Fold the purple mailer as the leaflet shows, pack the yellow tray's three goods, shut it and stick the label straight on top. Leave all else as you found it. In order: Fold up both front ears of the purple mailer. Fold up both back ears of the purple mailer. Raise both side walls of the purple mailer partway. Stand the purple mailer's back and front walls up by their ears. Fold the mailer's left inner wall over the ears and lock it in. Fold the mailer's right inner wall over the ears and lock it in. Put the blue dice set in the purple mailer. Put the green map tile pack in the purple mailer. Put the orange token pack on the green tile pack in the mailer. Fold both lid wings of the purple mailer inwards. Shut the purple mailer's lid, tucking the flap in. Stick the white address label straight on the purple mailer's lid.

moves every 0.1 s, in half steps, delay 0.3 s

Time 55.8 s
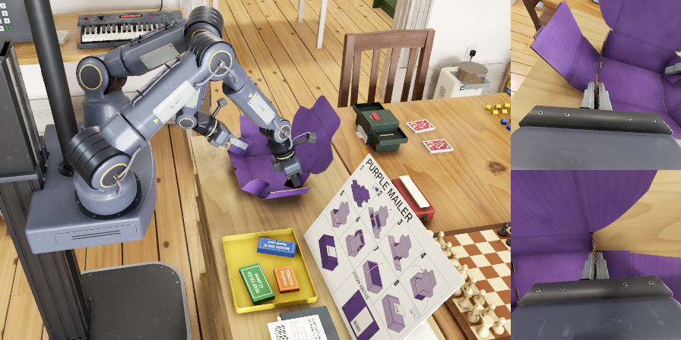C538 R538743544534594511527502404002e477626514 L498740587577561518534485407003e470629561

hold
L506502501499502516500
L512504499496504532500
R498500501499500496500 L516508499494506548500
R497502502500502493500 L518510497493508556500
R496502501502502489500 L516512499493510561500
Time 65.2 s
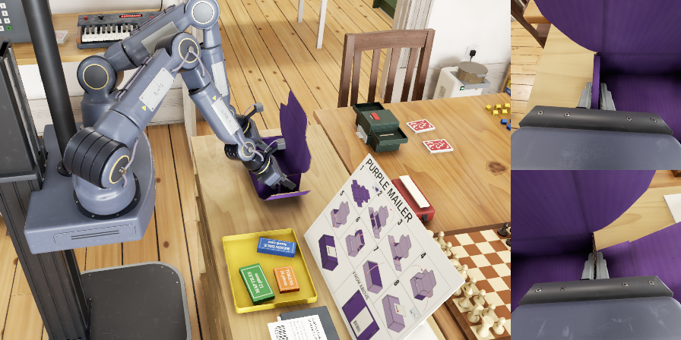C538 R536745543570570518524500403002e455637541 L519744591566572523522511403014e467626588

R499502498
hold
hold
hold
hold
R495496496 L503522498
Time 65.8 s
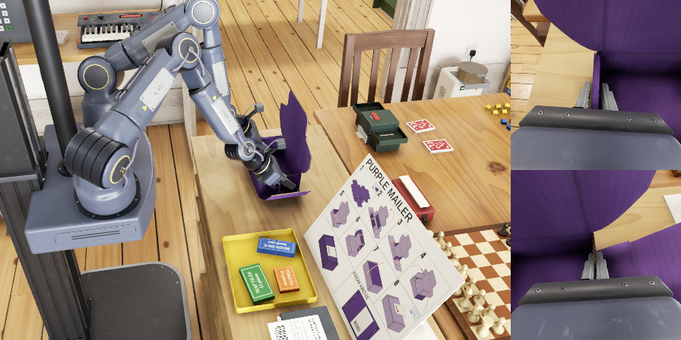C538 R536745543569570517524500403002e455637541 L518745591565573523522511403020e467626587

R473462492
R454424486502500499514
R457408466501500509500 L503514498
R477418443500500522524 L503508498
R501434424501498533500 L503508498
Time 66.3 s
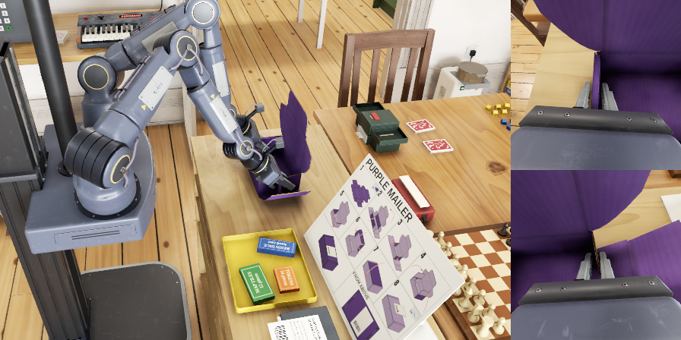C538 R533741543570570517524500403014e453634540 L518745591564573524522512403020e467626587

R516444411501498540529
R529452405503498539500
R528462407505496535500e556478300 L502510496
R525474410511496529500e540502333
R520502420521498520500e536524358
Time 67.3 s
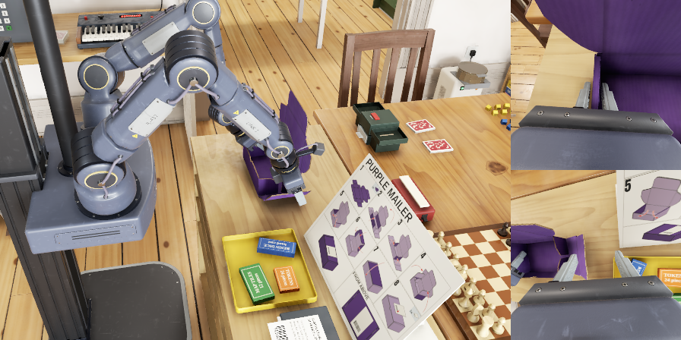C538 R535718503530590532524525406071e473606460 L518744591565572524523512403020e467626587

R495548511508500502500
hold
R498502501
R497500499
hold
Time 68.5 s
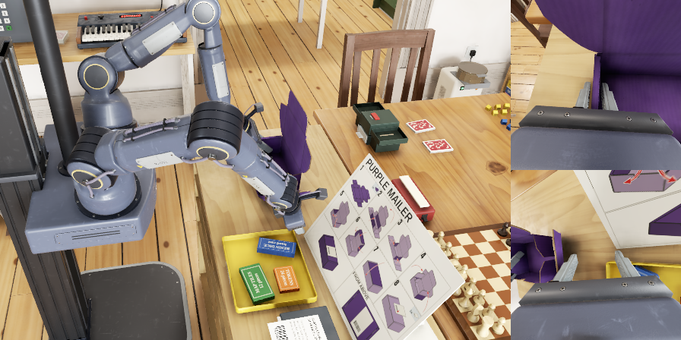C538 R536739502526584548522544413071e485628441 L518744591565572524523512403020e467626587

R492498537506500501500
R490484546502500499500
R490470546495502496500
R489456554486504490500
R487450565481504486500
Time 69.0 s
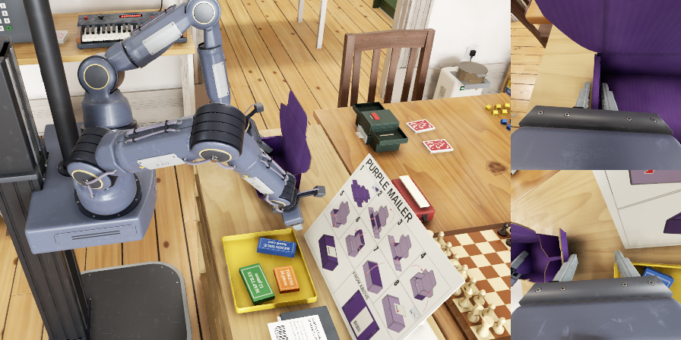C538 R535739507526582551522546414071e486629442 L518744591565572525523512403020e467626587

R487450572480504485500
R484464579481504484500
R481476589482504481500
R486492575482504481500
R492506559482502478500
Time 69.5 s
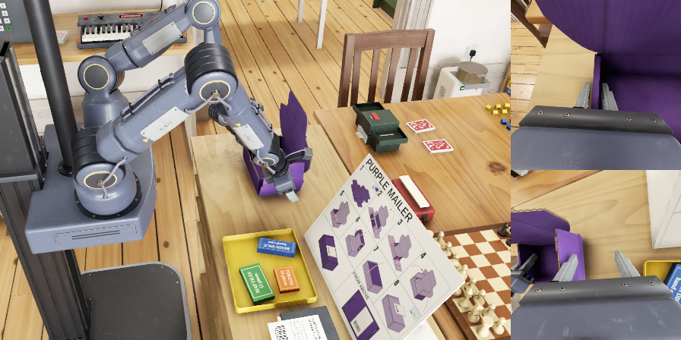C538 R532727524537585538523531408071e481613468 L518744591565572525523512403020e467626587

R499520544484502477500
R499530540485502479500
R500540532485500479500
R503548518486500480500
R506552498490500485500
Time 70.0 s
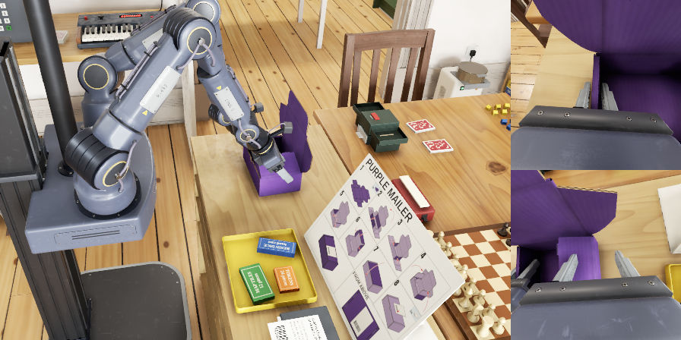C538 R529728541555581523524511404071e467610508 L519744591565572525523512403020e467626587

R507550483496500488487
R506536481496500491500
R503518491490500490460
R502506496489500491460
R502500499494500495460
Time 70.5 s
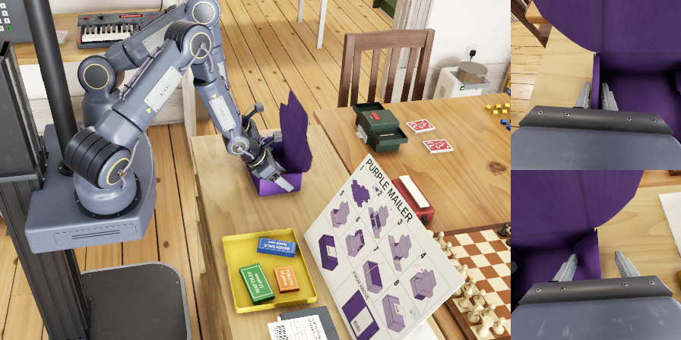C538 R531740542566573516524499403071e464623526 L519744591565572525523512403020e467626587

R501500494499500498473
hold
hold
hold
R501510494493502500500
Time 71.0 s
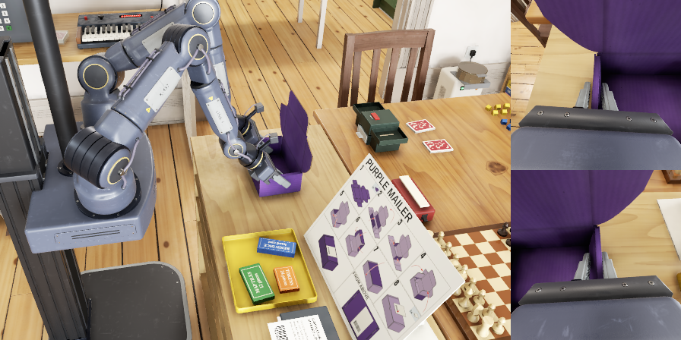C538 R531741542570570515526495403018e462627531 L519744591565572525523512404020e467626586

R501522494489502498500
R502530496490502500495
R499534496
R499532498494502502500
R499532498
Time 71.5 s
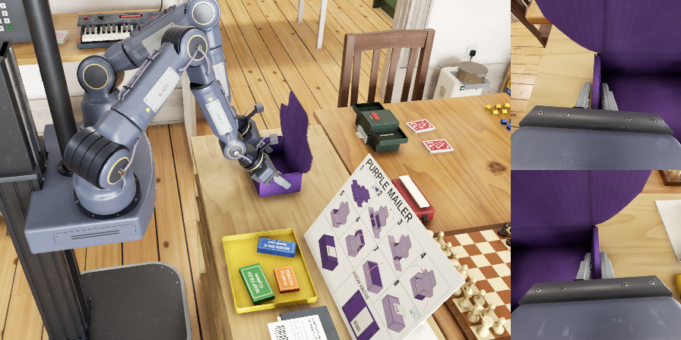C538 R531742542571569513525492404015e461628532 L519744591565571525524512404020e467626586

hold
hold
R500518500502502499490
R498508501506502501500
R499508503502500499494
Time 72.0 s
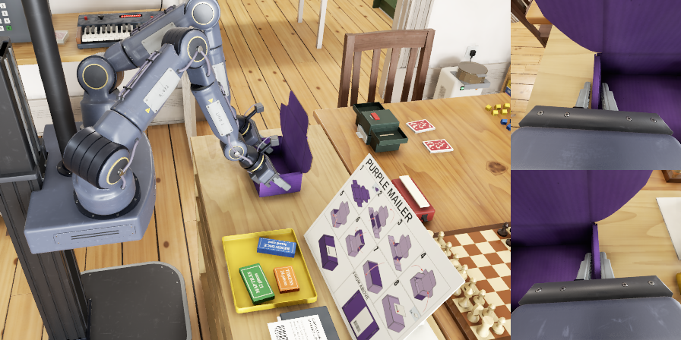C538 R531743542570571512525492404014e461630533 L519744591565571525524512404020e467626586

R499512503498500497495
R501518502494500495495
R501522502488500494503
R500524500
hold
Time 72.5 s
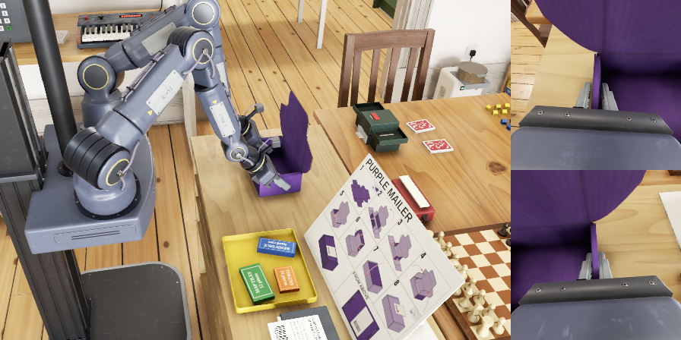C538 R531743542568572515525497403010e465628529 L519744591565572525524512404020e467626586

R500528500489502495500
R500528500488502494500
R501528502
R501530502495504493500
hold
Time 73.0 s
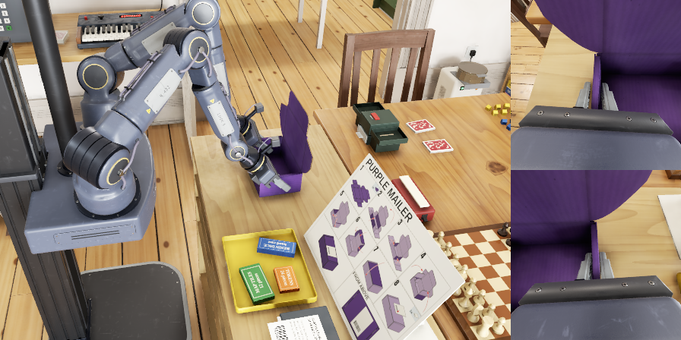C538 R531744541568572512526491404014e462629532 L519744591565571525524512404020e467626586

R501528502
L500512500
hold
R501528502499506491506
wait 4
R501526502499504491500
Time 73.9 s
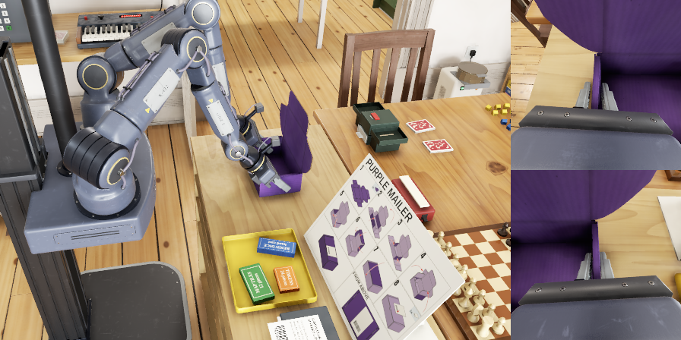C538 R531744541568572511527489404014e461630533 L519744591565571525524512404020e467626586

R499522503500504493500 L500508500
R494496502502504496500 L494486499497500499500
R488462501506504501505 L488458496494498502505
R480418499508504504500 L479424495491498504500
R471396486507506514512 L471406493488500511500
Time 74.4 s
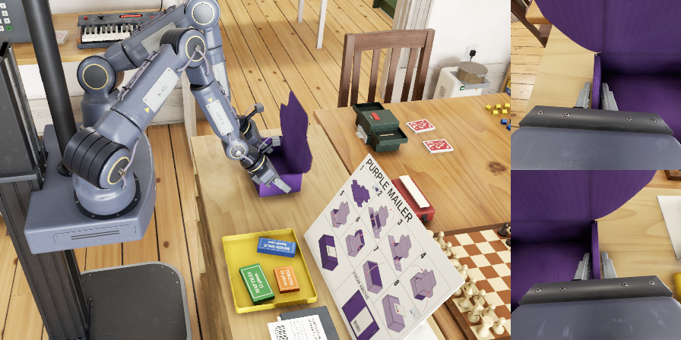C538 R531745541567573510526488404020e460630534 L519744591565572525524512404020e467626586

R475432447505512525500 L468416513494514519500
R484478404504520534506 L468432534499528527500
R488508381503524539500 L467450550504536531500
R489518376501526540506 L465458558510542532500
R488524374501526540500 L464462564511544534500
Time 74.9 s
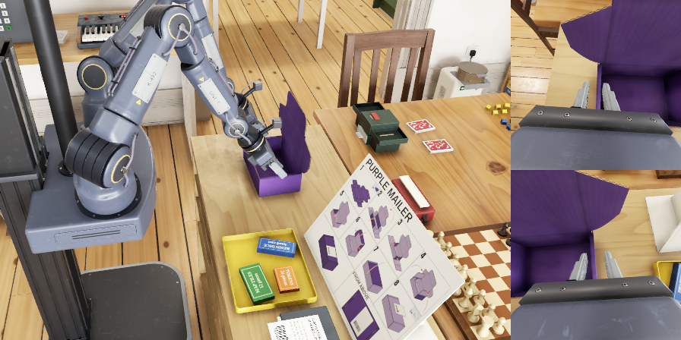C538 R526727536558581510522497402032e454612523 L513726592558579517519507402025e451606587

R488524377501526540507 L464464564511544534497
R487522380500524539500 L462466565511544534500
R487520383500524539500 L461466563510542532500e493498507
R488514406500520532500 L468470552508532526500
R493510437500512522500 L478480532507522517500
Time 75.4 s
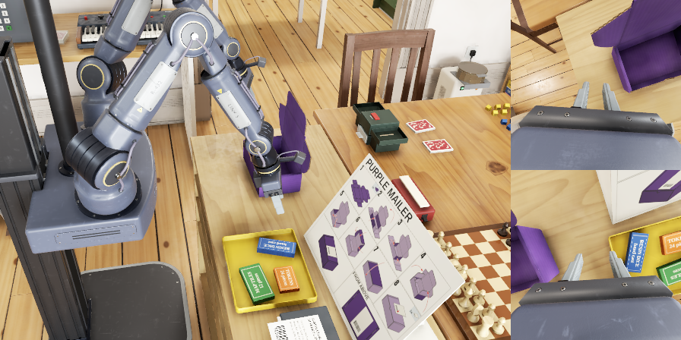C538 R523732503524597502498502400051e467608504 L504714608536593505477514404025e438597586

R496506469500506510500 L489492515504512509500
R496502491499502503503 L496498505
hold
hold
hold
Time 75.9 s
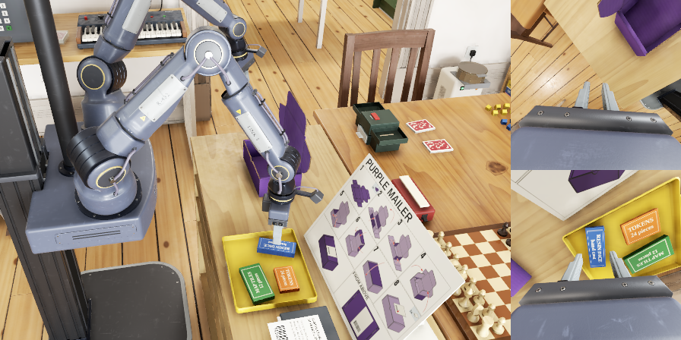C538 R521735482500600500482500402051e477613495 L497707620517598505450513414022e436596588

R499500498
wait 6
L500500500
hold
L497500499
hold
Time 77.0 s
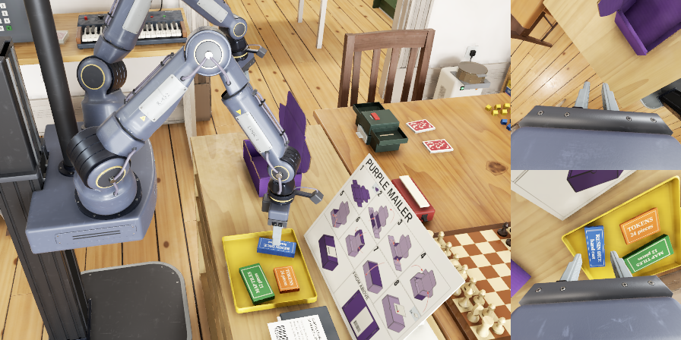C538 R521735482500600500482500402054e477613495 L497707620517598505450513414022e436596588

R497504499
R499528498
R499550498
R502552499
R500540500500500500496
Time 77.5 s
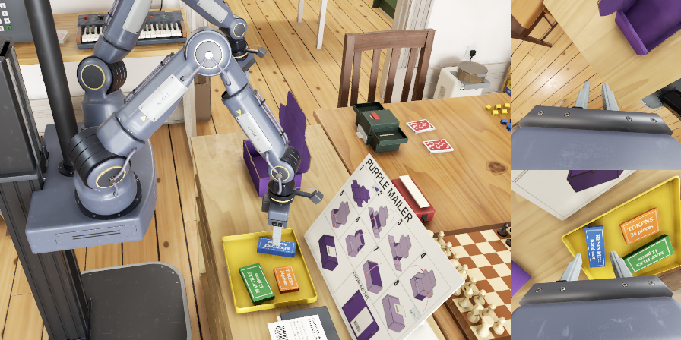C538 R521736482500600500482500402054e477614495 L497707620517598505450513414022e437597588

R497526499
R497516499
hold
R499500498502500499496
hold
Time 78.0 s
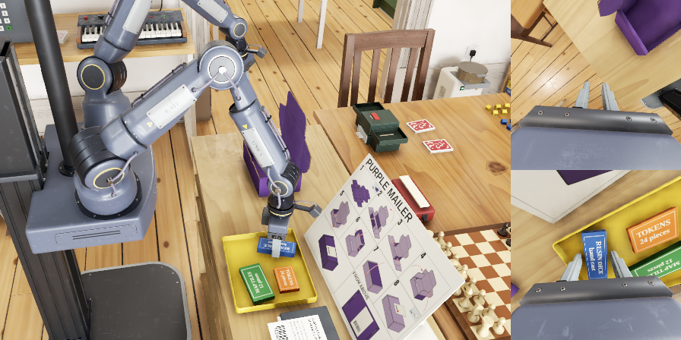C538 R522747482499600500482500402054e484621494 L497708620517598505450513414022e437597588

R497500499500500500496
R498500501
R500498500500500500496
hold
R497498499499500498496
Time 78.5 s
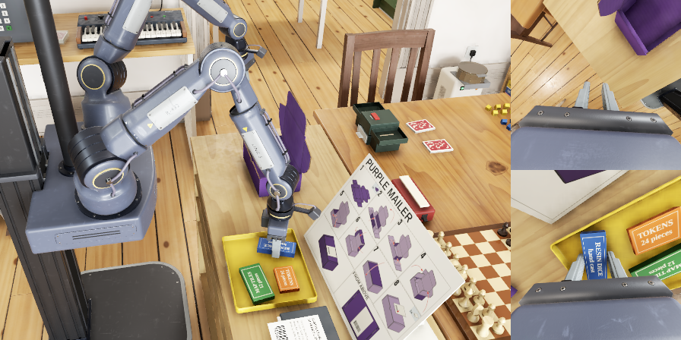C538 R521748481500600500482500402043e484622494 L497707620517598505450513414022e437597588

hold
hold
hold
hold
R499498498
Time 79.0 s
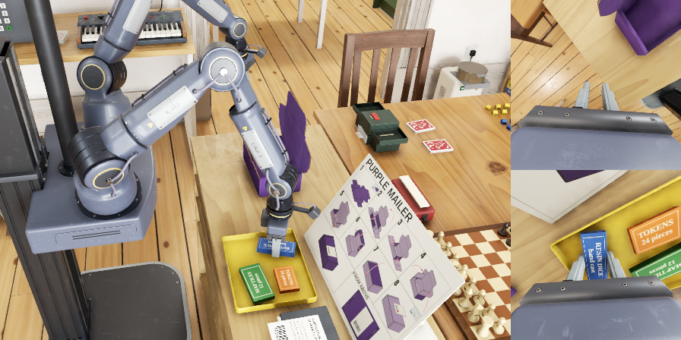C538 R521748482500600500482500402040e484622494 L497708620517598505450513414022e437597588

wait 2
R500468500
R500436507500498500500
R501420533501490502500
R504422565501480502500e450464540
R511442592500472500500
R511466611500466500500
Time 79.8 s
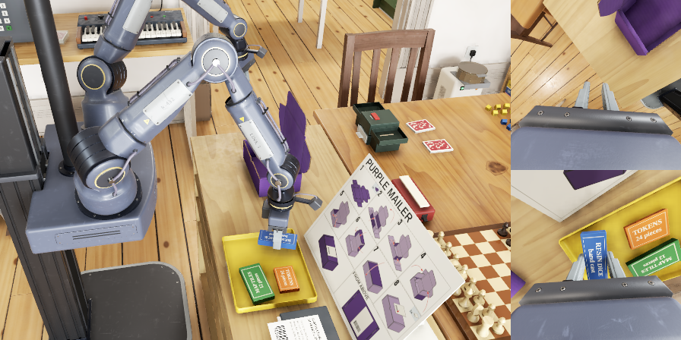C538 R522739483500600500484500401039e480617495 L497707620517598505450513414022e437597588

R512478619500466500500
R508480616500470500500
R501482621500474500500
R496488617500480500500
R489494617502488499500e478526559
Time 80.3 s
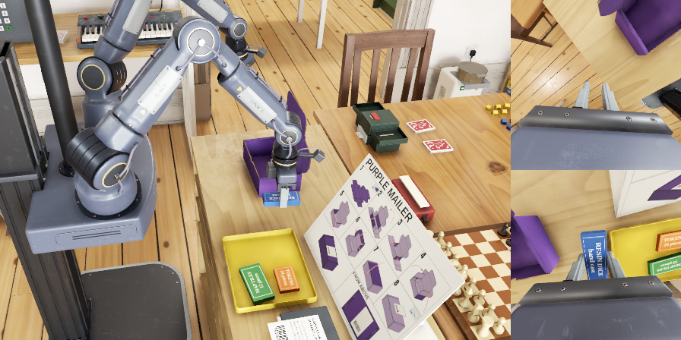C538 R525727511500600500512500401039e470612507 L497708620517598505450513414022e436597588

R483498616
R480502619
R478502620
R477502618
R480500609
